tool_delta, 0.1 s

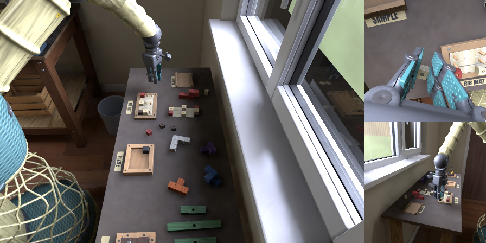R -126 703 947, 0 100 1, -44 1 -90, 19. Base. Camera 779, 1 73 68, 100 -1 0

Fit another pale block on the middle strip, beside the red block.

R504518497500500485481
